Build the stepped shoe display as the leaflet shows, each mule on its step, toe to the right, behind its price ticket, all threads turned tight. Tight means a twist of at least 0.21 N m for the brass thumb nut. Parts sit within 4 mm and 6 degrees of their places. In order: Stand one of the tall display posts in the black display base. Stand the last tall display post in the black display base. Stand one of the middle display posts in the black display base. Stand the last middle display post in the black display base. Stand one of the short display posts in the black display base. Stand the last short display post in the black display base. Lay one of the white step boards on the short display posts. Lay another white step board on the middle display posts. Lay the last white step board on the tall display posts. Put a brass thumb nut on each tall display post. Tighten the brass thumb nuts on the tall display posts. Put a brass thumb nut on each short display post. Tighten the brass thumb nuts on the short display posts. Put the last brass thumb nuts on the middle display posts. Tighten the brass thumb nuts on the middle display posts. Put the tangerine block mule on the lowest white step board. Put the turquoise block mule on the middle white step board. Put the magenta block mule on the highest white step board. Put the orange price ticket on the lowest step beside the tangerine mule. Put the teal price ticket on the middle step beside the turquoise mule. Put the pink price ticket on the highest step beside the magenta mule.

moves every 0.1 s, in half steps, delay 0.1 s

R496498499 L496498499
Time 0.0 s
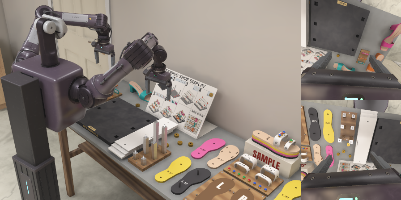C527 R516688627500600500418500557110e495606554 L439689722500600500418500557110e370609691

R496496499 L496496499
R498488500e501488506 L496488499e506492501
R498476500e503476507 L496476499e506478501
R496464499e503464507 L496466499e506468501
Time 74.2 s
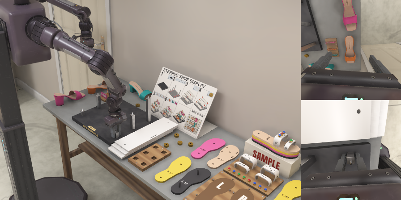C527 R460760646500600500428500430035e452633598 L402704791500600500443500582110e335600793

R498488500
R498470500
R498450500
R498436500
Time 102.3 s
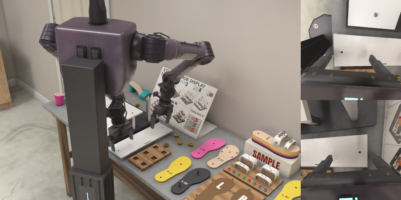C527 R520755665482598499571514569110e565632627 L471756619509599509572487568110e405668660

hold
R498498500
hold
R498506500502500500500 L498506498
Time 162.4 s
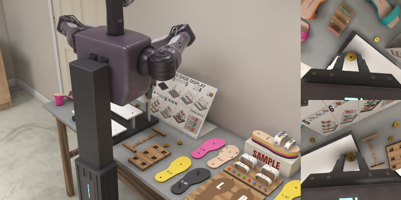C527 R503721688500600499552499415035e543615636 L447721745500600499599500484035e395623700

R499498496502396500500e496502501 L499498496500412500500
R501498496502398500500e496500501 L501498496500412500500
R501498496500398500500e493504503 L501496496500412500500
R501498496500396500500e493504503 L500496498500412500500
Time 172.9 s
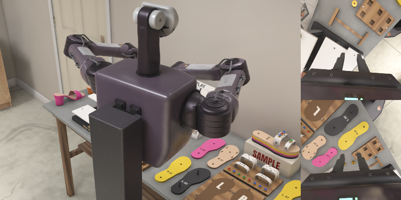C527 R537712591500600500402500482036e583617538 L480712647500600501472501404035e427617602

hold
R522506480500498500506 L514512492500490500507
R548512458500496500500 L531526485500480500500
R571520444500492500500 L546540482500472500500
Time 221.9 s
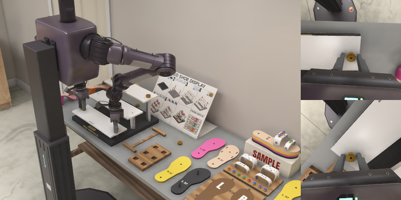C527 R460751646500600500494500600035e523646624 L404751703500600500435500576033e347657748

hold
hold
hold
hold
R498498498500524500500 L498498498500522500500
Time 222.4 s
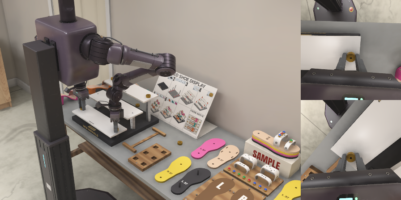C527 R460751646500600500494500600025e523646623 L404751703500600500436500576025e347657748

R498500498500566500500 L498498498500562500500
R498500498500592500500 L498498498500588500500
R498500498500600500500 L498498498502594500500
R498500498502602500500 L500498498502596500500
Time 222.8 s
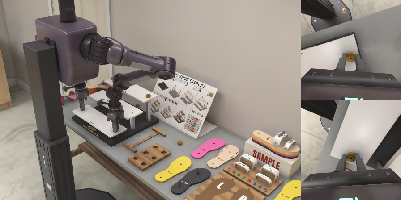C527 R460751646500600500535500594025e523649619 L404751703500600500470500595025e348656749

R498500498502602500500 L500498498500596500500
R498500498500602500500 L500498498500596500500e512490510
R498500498500602500500 L500498498500596500500
R498500498500604500500 L500498498500596498500
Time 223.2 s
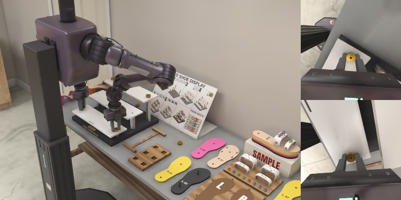C527 R460751646501600500591499542025e522654612 L404751703500600500541500591025e350655750

R498500498500602502500 L499498496500596498500
R498500498500602500500 L501498496500596498500
R498500498500602500500 L501498496500596500500e516492511
R498500498502602500500 L501498496500596500500
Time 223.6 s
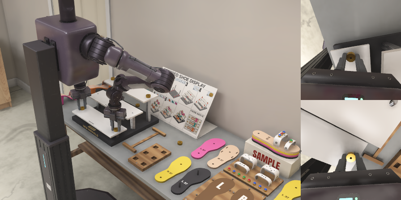C527 R460751646501600500594499466025e520659607 L404751703500600500592500540025e351654752

R498500498502604500500e493514482 L501498496500596498500
R496500497500602500500 L499498496500596498500
R496500497500602502500 L501498496498596498500
R496500497502602502500 L501498496498596500500e515488509
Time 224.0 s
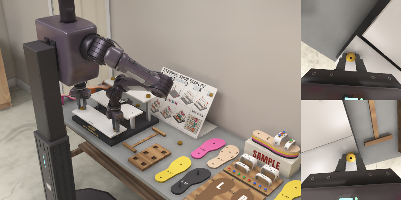C527 R460751646501600500543499410025e518663603 L404751703500600500595500469025e355652754

R496500497500602500500 L501498496500596500500
R496500497500602500500 L499498496500596498500
R496500497500602502500 L499498496498596500500
R498500498502602502500 L499498496498596500500e519488509
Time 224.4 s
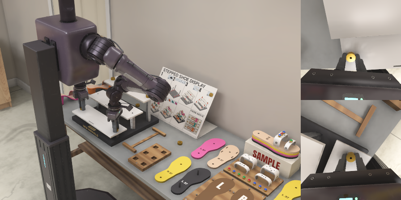C527 R460751646501600499467500406025e515666598 L404751703499600500550501413025e358651755

R498500500502602500500e492510486 L499498496498596500500
R496498499500604500500 L499498496498596500500
R498498500500604500500 L499498496498596500500
R498500500502602500500e494504489 L499498496498596500500
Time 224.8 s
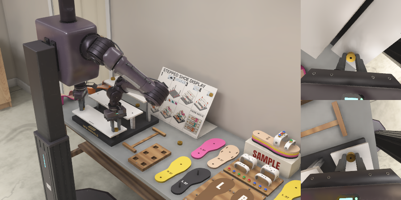C527 R460751646500600499410500456025e512669595 L404751703499600501479500402025e362648757

R498500500500602500500e502496500 L499498496500596500500
R498500500500602500500 L498498498500596500500
R498498500500602500500 L498498498498596502500
R498498500500580500500 L498498498500574502500
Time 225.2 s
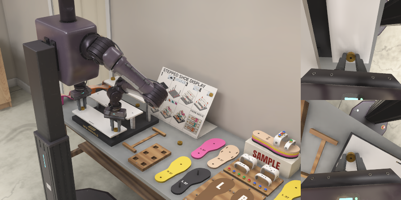C527 R460751646499600500405500532025e511670592 L404751703500600501419500441025e365646758

R498500500500538500500 L498498498500536500500
R498500500500512500500
hold
hold
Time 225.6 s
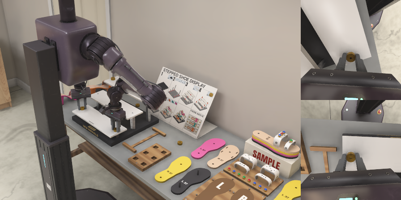C527 R460751646499600499422500562025e510671591 L404751703500600501405500470025e367645759

R498498500500504500510 L498498498500504500510
hold
hold
hold
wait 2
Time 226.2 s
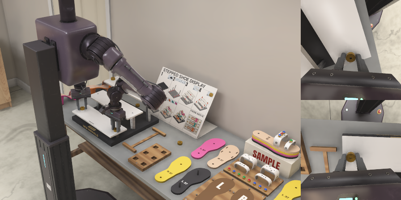C527 R460751646499600499422500563034e509671591 L404751703500600500404500471035e367645759

R500486498e514490511 L500486500
R500462498e527478529 L500460500
R513446496500494500507e539458531 L508434503500494502507
R532444493500484500500e546440516 L521420510500484502500
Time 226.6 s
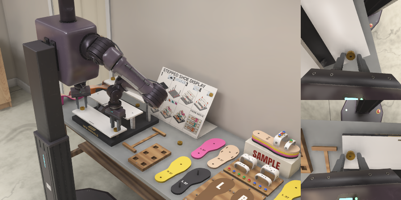C527 R460747646499600500423500563035e512669594 L404747703500600500404500472035e366643759

R552464491500476500500e537436486 L536424516500476502500e527462511
R568492492500468500500e521446459 L547440521500470502500e533466508
R575512491500464500500 L553456524499466504500e538474505
R577516489500464500500 L555466524499464504500
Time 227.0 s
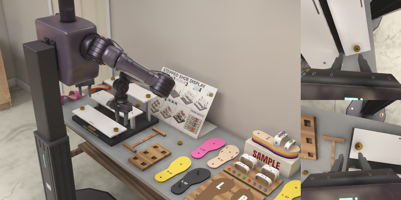C527 R471740645499600500413500549042e520656592 L411732707499600499410499456042e370636762

R577516491500464500500 L556468526499462504500e540472503
R576516493500464500500 L556468526500462502500e542462501
R576516493500464500500 L556468526500462502500e543456499
R574516493500464498500 L556468526499464504500e543456498
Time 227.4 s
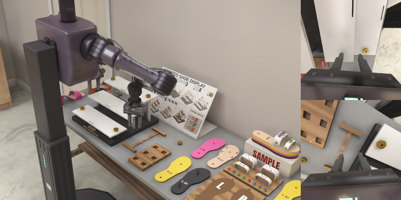C527 R488744644499600499403499524042e520649582 L424724713497600498426496432042e378629763

R575516491500464498500 L556468526501464504500e541468497
R575516491500464500500 L556470526502462502500e538464494
R574514493502464500500 L554478526502462502500e538468493
R574514493502464500500 L556490528502464502500e538480493
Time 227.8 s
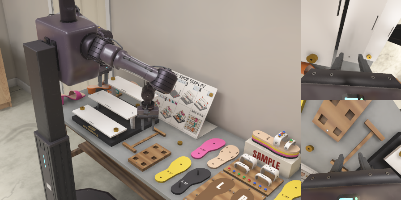C527 R505748642499600499400499496042e520644578 L437718719494600497449495414042e387620762

R574514493500464498500 L554496528499464504500e545478488
R574516493500462498500 L556498528499464504500e545484488
R574518493500462500500 L556500528502464502500e541498487
R574516493500464500500 L554500528504464503500
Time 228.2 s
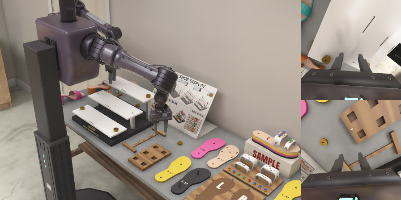C527 R522751641500600500405500469042e520643578 L450716725492600495475494403042e396616760

R572520493500464498500 L554498528504464503500
R572530493500466498500 L554498526501462504500e548494480
R562536495500470500500 L554500526501462504500e551488477
R547530496500476500500 L556498528504464503500
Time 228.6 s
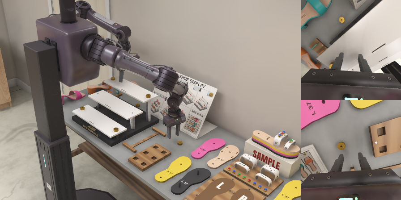C527 R539757640499600500417499445042e522644582 L462717731490599494504495400042e405616756

R527518497500484498500 L554500528504464503500
R508506499 L552502528501464504500
L550512525501464504500
L548526525504466503500
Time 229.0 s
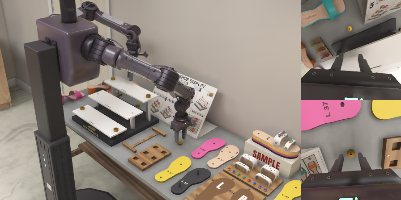C527 R547762639500600500424500435042e522646585 L475717738488599493531497405042e416617751

L537550519504474503500
L520578512502486500500
L507596505502494500500
L503602505502496500500
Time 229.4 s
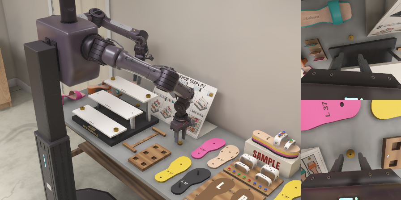C527 R547762639500600500424500435042e522646585 L484728742487599492549499413042e425626744

R498496500 L502600502500498498500
L498602500
L496592499
L496570499
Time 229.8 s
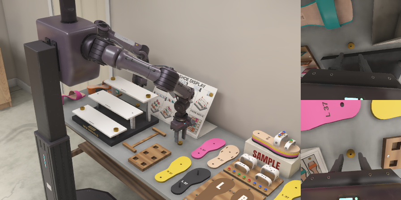C527 R547762639500600500424500435042e522646585 L485751743487599492551500414042e431642735

L496540499
L496514499
L496500499
hold
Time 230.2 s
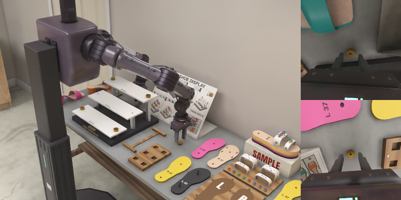C527 R547762639500600500424500435042e522646585 L485762743487599492551500414042e434650727

hold
hold
hold
R496498501 L490496500
L488494500
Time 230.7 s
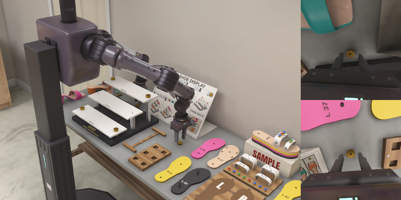C527 R547762639500600500424500435042e522646585 L485762743488599492551500414042e434650727

hold
hold
hold
R498500500 L494500497500498500500
